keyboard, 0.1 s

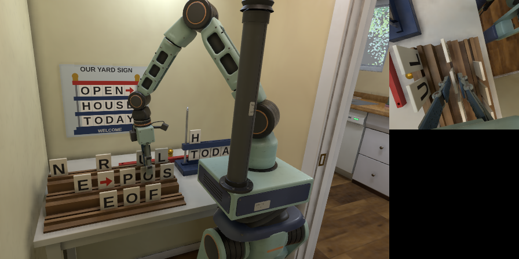R -160 455 909, 10 99 4, 40 0 -92, 24. Base. Camera 572, 2 30 95, 100 -6 0

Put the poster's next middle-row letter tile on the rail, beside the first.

> x24
